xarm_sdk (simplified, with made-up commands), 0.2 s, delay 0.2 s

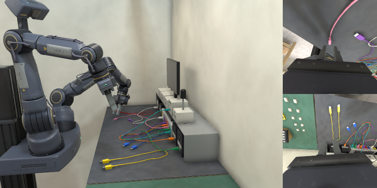R 397 -308 274, 30 6 -95, -21 98 0, 20. L 375 351 47, -33 -38 -86, 76 -65 -1, 23. Base. Camera 448 -1214 521, 7 97 -22, 100 -8 -4
right.set_servo_cartesian([397.0, -307.9, 273.6, 180.0, 17.8, -168.0])
right.set_gripper_position(153)
left.set_servo_cartesian([374.7, 350.7, 47.4, -179.6, 30.2, 49.7])
left.set_gripper_position(180)
base.move(0.0, 0.0, 0.0)

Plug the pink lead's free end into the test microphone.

right.set_servo_cartesian([397.2, -307.6, 273.6, 180.0, 17.8, -168.0])
left.set_servo_cartesian([374.6, 355.4, 22.7, -180.0, 30.0, 50.9])
base.move(0.0, 0.1, 0.0)
